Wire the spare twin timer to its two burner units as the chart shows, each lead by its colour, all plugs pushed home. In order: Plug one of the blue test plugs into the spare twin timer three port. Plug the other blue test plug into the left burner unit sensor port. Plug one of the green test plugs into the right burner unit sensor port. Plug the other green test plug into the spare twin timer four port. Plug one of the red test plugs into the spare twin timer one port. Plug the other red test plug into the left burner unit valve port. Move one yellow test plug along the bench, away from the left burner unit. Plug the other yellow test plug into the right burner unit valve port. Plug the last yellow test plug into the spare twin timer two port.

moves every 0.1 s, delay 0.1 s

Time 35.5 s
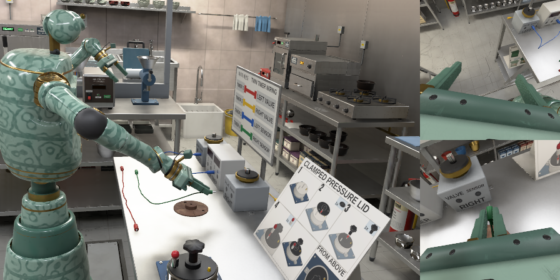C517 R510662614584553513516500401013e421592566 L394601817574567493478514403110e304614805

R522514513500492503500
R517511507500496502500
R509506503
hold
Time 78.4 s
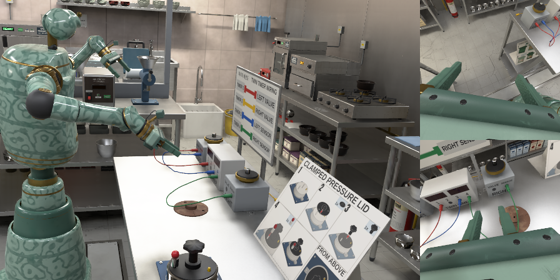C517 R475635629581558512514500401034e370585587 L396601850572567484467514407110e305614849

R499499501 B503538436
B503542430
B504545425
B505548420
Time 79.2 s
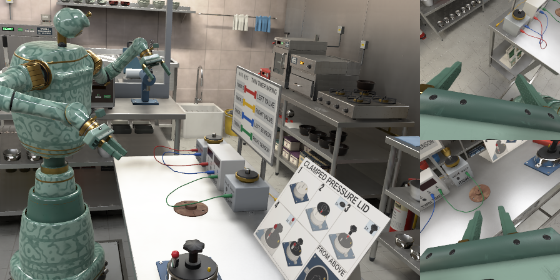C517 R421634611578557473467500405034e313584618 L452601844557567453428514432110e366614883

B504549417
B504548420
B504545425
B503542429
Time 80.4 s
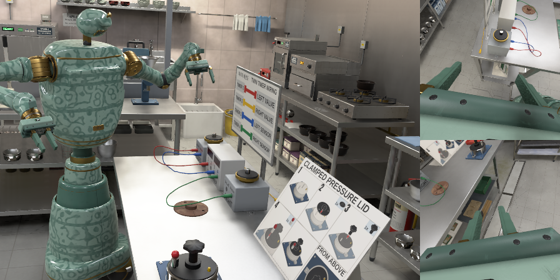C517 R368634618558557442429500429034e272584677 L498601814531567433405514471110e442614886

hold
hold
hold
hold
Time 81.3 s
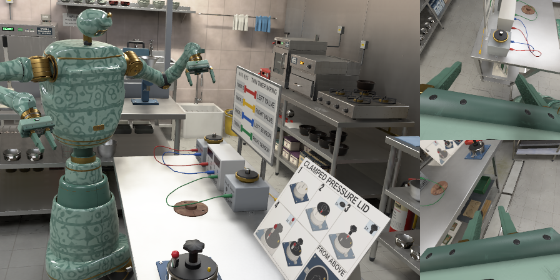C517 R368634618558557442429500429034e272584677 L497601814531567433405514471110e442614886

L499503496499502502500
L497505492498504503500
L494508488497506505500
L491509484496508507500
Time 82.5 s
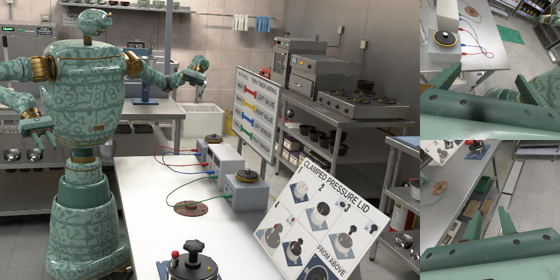C517 R368634618558557442429500429034e272584677 L475608790464545418408467522110e449618880

L473495477486517522500
L475492479486516524500e509510486
L478489481485516526500e510508486
L483486482485515528500e510506486
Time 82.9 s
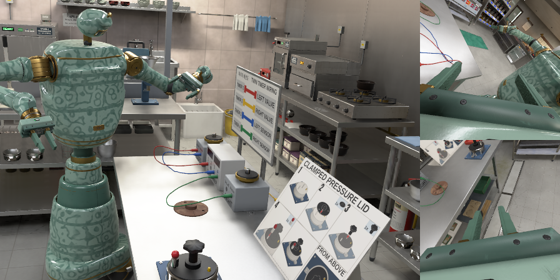C517 R368634618558557442429500429034e272584677 L464604781435511425433445550110e453621874

L489485483486513529500e510505486
L496486484488510530500e510505486
L503488484489508531500e510504486
L510490483491506532500e510503486
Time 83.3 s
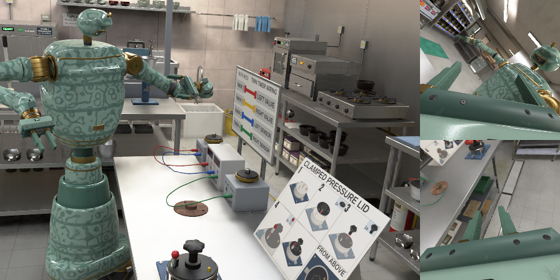C517 R368634618558557442429500429034e272584677 L461599775428474435465434566110e458622868

L517494482493503533500e510501487
L524500481495501533500e509500488
L530507480498498533500e509499488
L533515478501496531500e510497489
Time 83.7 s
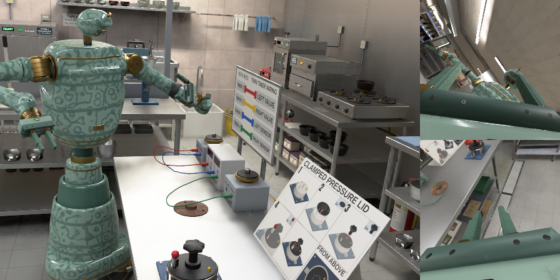C517 R368634618558557442429500429034e272584677 L469598767447440440500430571110e462623861

L534522475505493526500e512493489
L532525472509490517500e513488490
L529526472512488509500e515483491
L528528474515487502500e515480493
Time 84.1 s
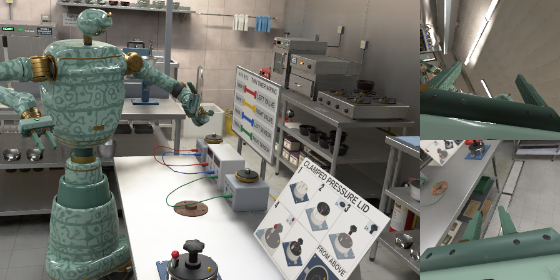C517 R368634618558557442429500429034e272584677 L481607756472436428511424564110e467619856

L527531477518486496500e514478495
L523536479520487488500e513476496
L517543483523488479500e512475497
L514547488526491471500e510475498
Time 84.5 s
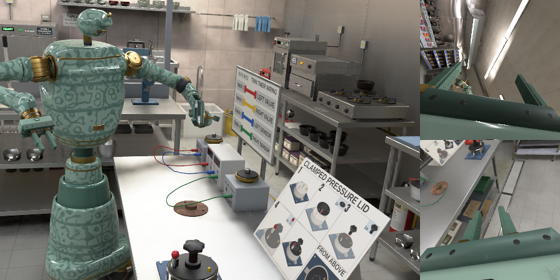C517 R368634618558557442429500429034e272585677 L490622747479462410486410541110e473610853

L516548496527493466500e508475500
L522547504526494465500e507476501
L528545511524494465500e505476503
L533540517522495467500e503479504
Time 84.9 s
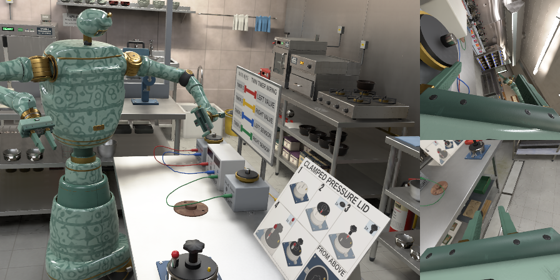C517 R367634619558557442429500430034e272584677 L494638746477504403441420511103e476601852

L551545528523491467500e500481508
L509505500499500502500 B500500500
hold
hold
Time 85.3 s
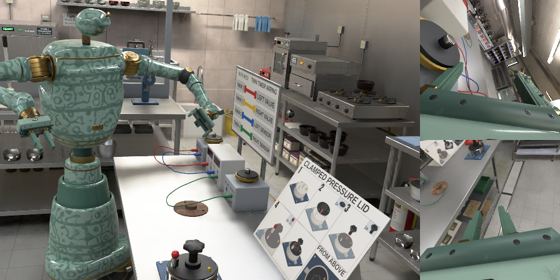C517 R367634619558557442429500429034e272584677 L494638746473504404438423514105e476600851

L509508498504496499497
hold
L507501500501498499497
L504492503500498497500
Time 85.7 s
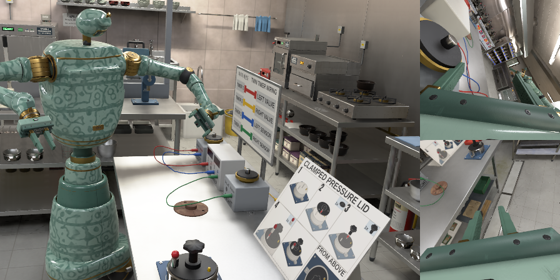C517 R367634618558557442429500430034e271584677 L495639746475508403436424510096e476600852

L502481508500498494485
L499477513500499492500
L503480518502497489491
L510490523504495486500
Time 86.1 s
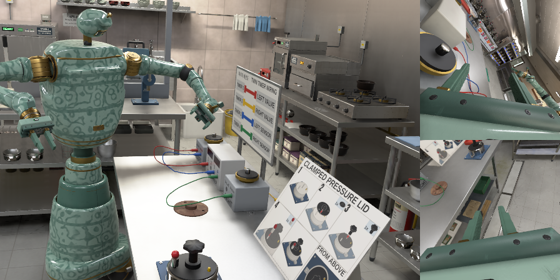C517 R367634618558557442429500430034e271584677 L496630752481512403426434506071e474594860

L516499526507494485493
L519504528508494485500
L520506528509494486493
L520507529510494486500
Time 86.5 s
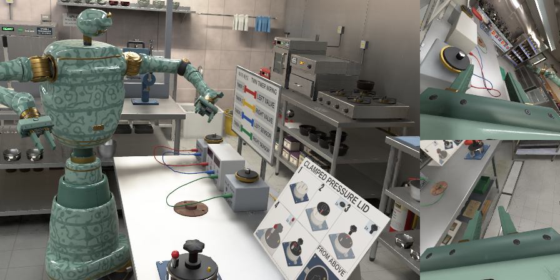C517 R367634618558557442429500430034e271584677 L503631763494526404413452492057e469590869

L522508529511494485493
L523509529511495486500
L524511528512495486495
L526514527513496487500
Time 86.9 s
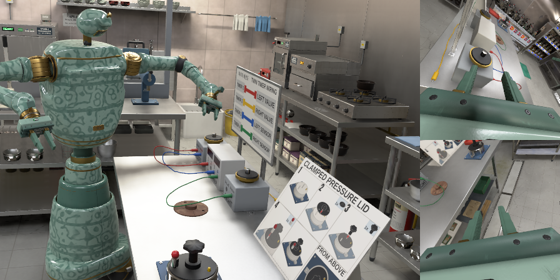C517 R367634618558557442429500430034e271584677 L511634774506539408406471481045e464587875

L528519524513496488497
L533526520514496488500
L535533512513497489500
L534540502511498492500
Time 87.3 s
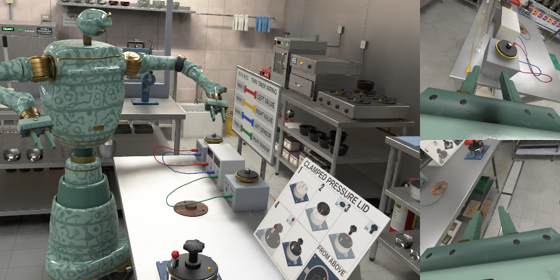C517 R367634618558557442429500430034e271584677 L524643782519553417404492473042e466588873

L530543493509499494500
L522541487506499496500e518513473
L515535486
L510526487
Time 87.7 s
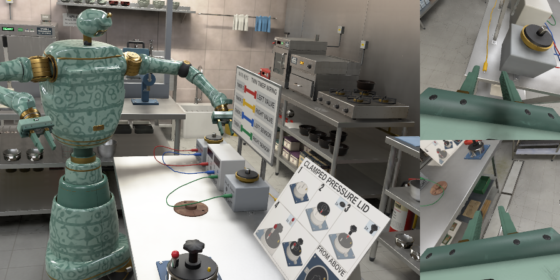C517 R367634618558557442429500430034e271584677 L533658777524558422404501472042e473594862

L505519491
L503510496
L502504499
hold
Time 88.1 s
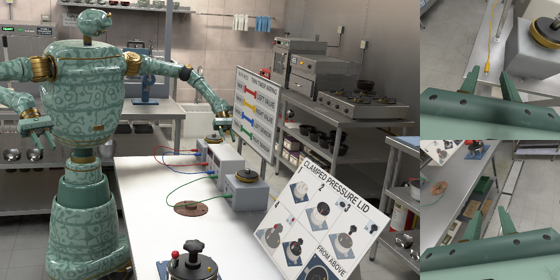C517 R367634618558557442429500430034e271584677 L534663775524559423404501471042e474596859

hold
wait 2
L503503501
L504503501
hold
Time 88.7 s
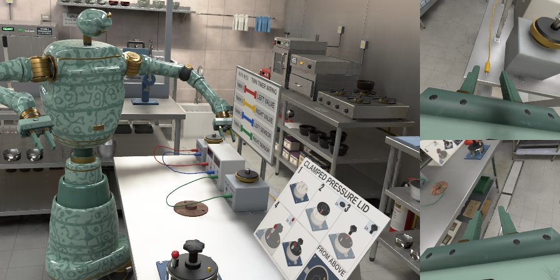C517 R367634618558557442429500430034e271584677 L534663775524559423404501471042e474597858

hold
L502502500
hold
L504505496
L507512489501499500500
L510519482501498500500
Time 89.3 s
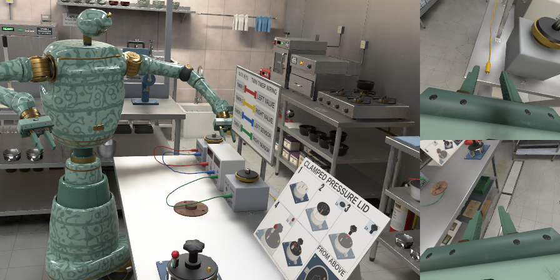C517 R367634618558557442429500430034e271584677 L535664774524559423404501471042e475598856

L511522479500497500500
L511522481
L508520487500498500500
L506518492
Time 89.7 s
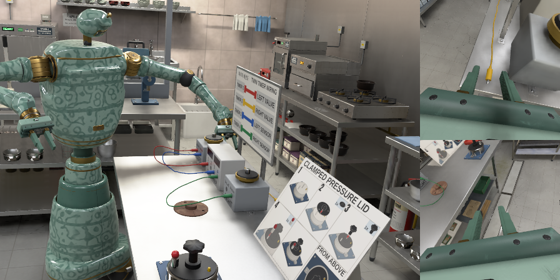C517 R367634618558557442429500430034e271584677 L539673765526559424405501468042e477605846

L504516496
L503513498
L503507499
hold
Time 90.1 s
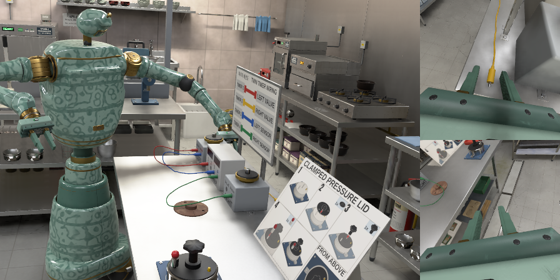C517 R367634618558557442429500430034e271584677 L539677764527559424405501468042e477608843

hold
hold
L502504500500500500460
L502504500500500500460
L502504500500500500460
